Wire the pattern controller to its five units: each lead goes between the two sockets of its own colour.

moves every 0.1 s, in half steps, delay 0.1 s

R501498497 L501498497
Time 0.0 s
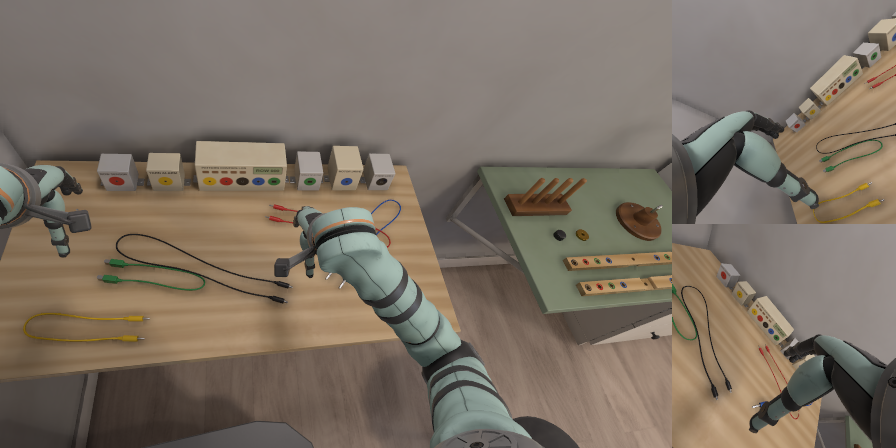C554 R514640335500600500475500597081t513490603i518589604m503590605e574640288 L432618323500600500525500403080t513510603i518411604m503410605e374588264

L501500497
R501504497e504504505 L501504497e498500501
R499514498e509508507 L499512498e496500501
R500522500e508516510 L499520498e496508501
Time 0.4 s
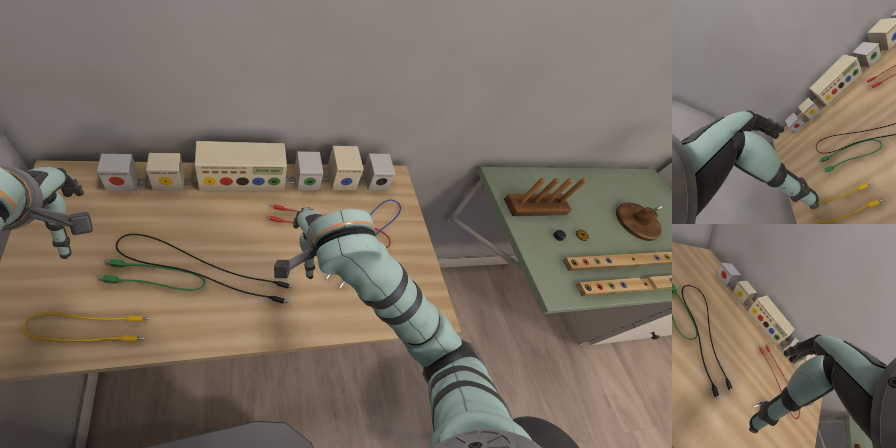C554 R514642335500600500475500597081t513490603i518589604m503590605e575640288 L432620323500600500525500403080t513510603i518411604m503410605e373588264

R500526500e508524510 L502526499e497516503
R501534497e509530512 L499534498e497526503
R501540497e510534511 L499540498e495530504
R499544498e510538509 L501544497e496534506
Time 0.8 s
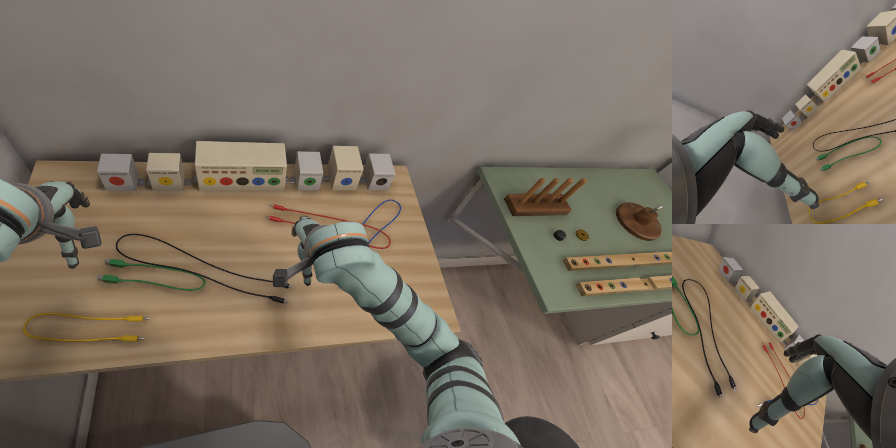C554 R514649335500600500475500597081t513490603i518589604m503590605e577645289 L432628323500600500525500403080t513510603i518411604m503410605e373591265

R501546497e509538507 L501548497e496538506
R501544497e509538507 L501544497e496538508
R499542498e508536510 L499540498e496536508
R500538500e506534511 L499538498e496534508
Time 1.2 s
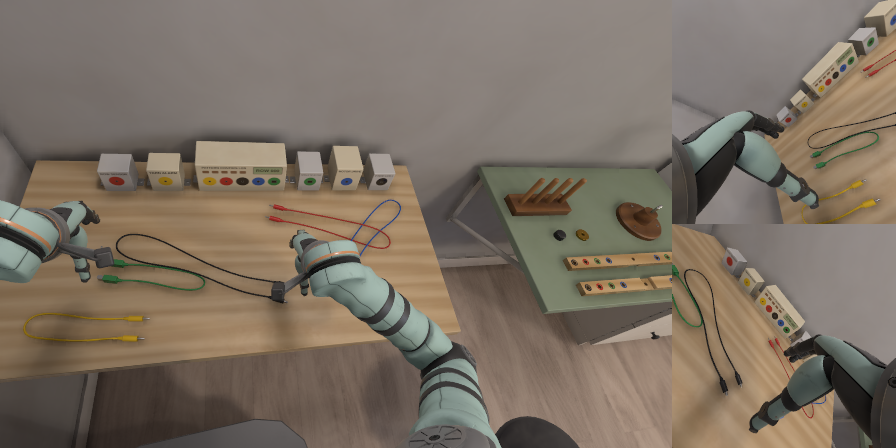C554 R514660335500600500475500597081t513490603i518589604m503590605e579654291 L432639323500600500525500403080t513510603i518411604m503410605e372600266

R501534497e504534511 L501534497e497532510
R501536497e505534513 L501536497e497534510
R501540497e505536513 L499540498e497538510
R499540498498500501500e505536513 L500540500498500501500e495538510
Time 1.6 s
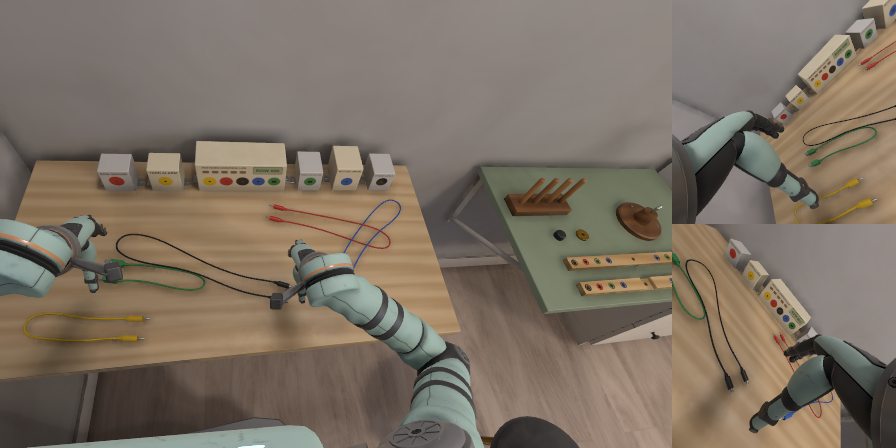C554 R514670335500600500475500597081t513490603i518589604m503590605e581662293 L432648323500600500525500403080t513510603i518411604m503410605e371607267

R499538498e505534515 L502538499e497536510
R502534499e505532515 L501534497e495534510
R501538497e505534515 L501538497e495536508
R499538498e505534515 L501538497e495538510
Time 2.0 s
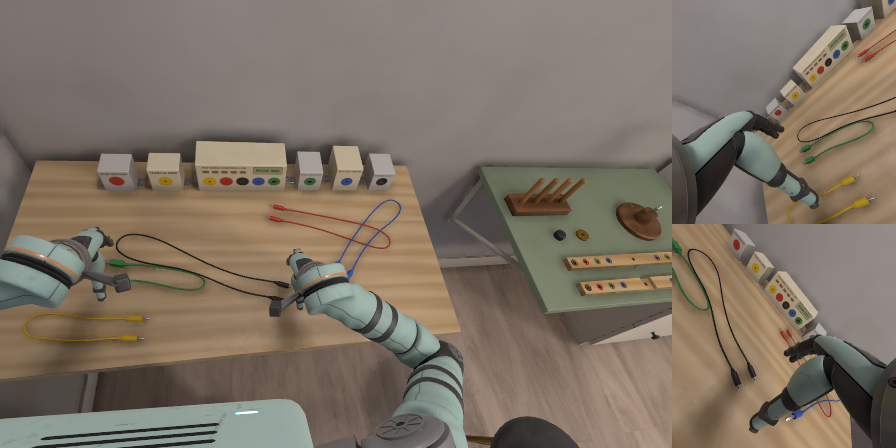C554 R514679335500600499475501597081t513490603i518589604m503590605e583670296 L432657324500600499525499403080t513510603i518411604m503410605e370615270

R499536498e506532517 L499536498e495536510
R501536497e506532517 L499536498499500498500e495534510
R502542499499500498500e506536517 L501538497e494538513
R500544500497500499500e502540516 L499538498e495538515
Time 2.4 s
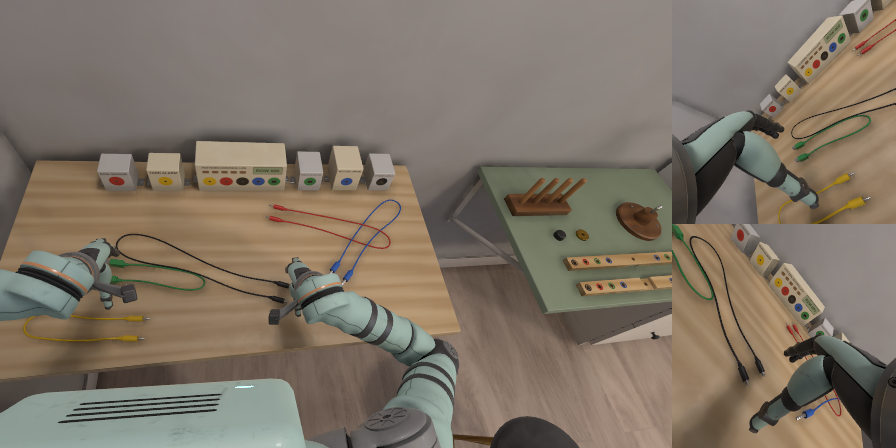C554 R514688335500600499475501597081t513490603i518589604m503590605e584677299 L432666324500600499525499403080t513510603i518411604m503410605e369623272

R498552501496500499500e500546513 L497538499e495538515
R496560501495500498500e499552509 L497542499e495540517
R494564502495500498500e498554507 L497542499e495538517
R494564502493500498500e498556505 L497540497e495536517
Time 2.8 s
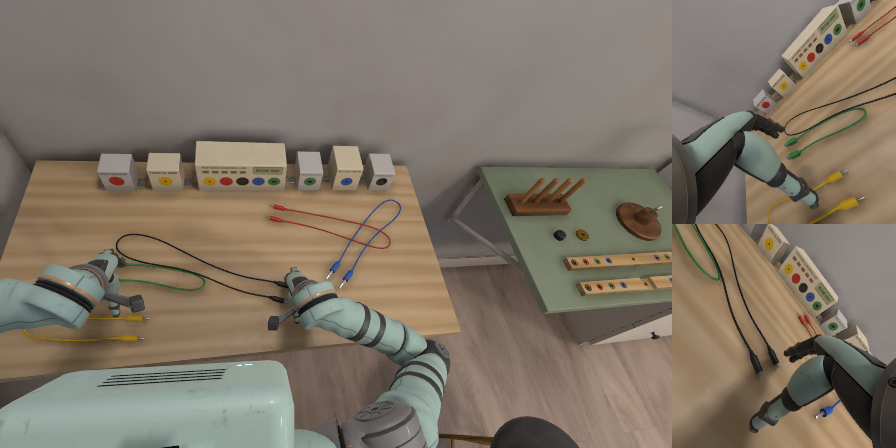C554 R514701336501600496475505597081t513490603i518589604m503590605e585687302 L432675324500600498525498403080t513510603i518411604m503410605e367632275

R496498495499500498500e499502496 L496502495
hold
R496500495500500500500 L497502497
hold
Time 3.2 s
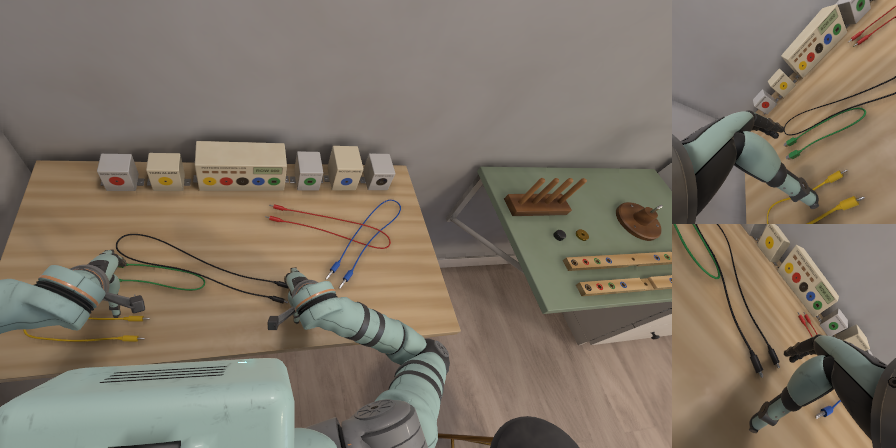C554 R514700336501600496475504597081t513490603i518589604m503590605e585688303 L433675324500600499525499403080t513510603i518411604m503410605e367632275

hold
R497484499t500505501i500495501m500495500 L502498512500502500500t500495501i500505501m500505500
R498464501t500510501i500490501m500489500 L510498528500504500500t500490501i500510501m500511500
R500442511502500499500t500511501i500488501m500488500 L523496553500510500500t500489501i500512501m500512500
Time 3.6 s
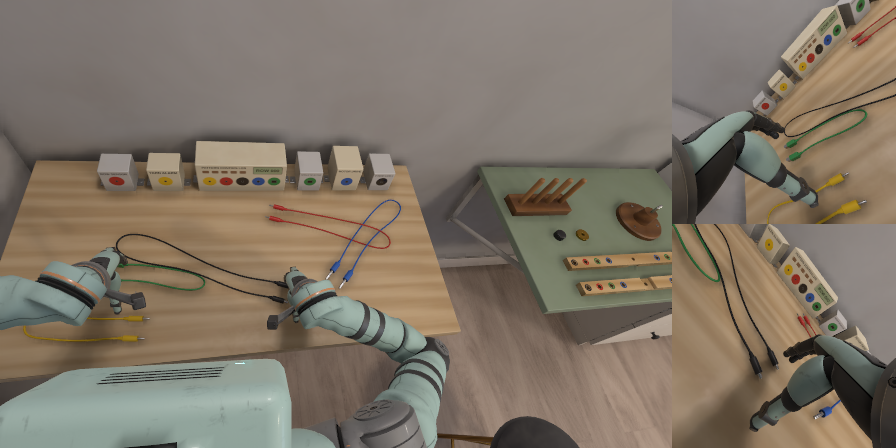C554 R514698336501600496475504597081t513492604i518586605m503587605e585687303 L433675326500600499524499403080t513508604i518414605m503413605e368632276

R502424523503500501500t500512500i500488500m500488500 L536494576502516499500t500488500i500512500m500512500
R503418539503500501500t500511500i500489500m500488500e496440553 L541492585502518499500t500489500i500511500m500512500
R503422556504500501500t500511500i500489500m500488500 L542492581502518499500t500489500i500511500m500512500
R502434565t500513500i500489500m500488500 L531494561504512501500t500487500i500511500m500512500
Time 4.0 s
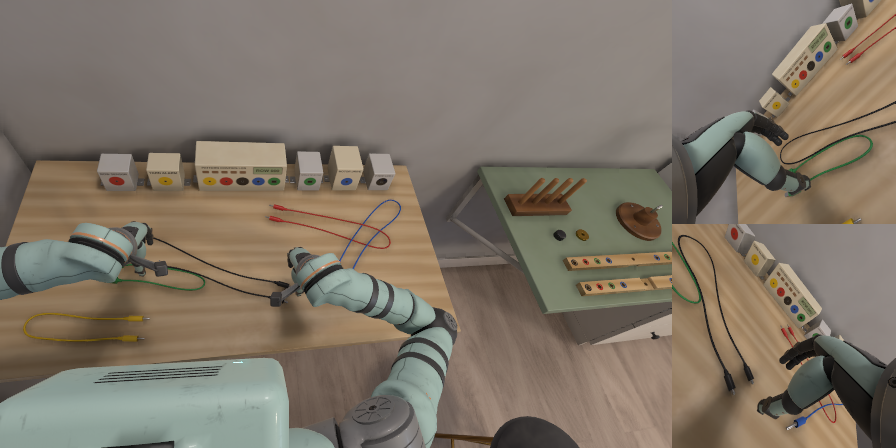C554 R514682343501600498475502597052t513506605i518571606m503571605e585674314 L441674343500600498513498401052t513493605i518429606m503429605e375636285

R503448567503500501500t500511500i500490500m500489500 L517494536504506499500t500489500i500510500m500511500
R502466552t500509500i500494500m500495500e475504513 L508496516502504499500t500492500i500506500m500505500
R501480532t500503500i500496500m500496500 Lt500497500i500504500m500504500
R501490515t500499500m500499500 Lt500501500m500501500
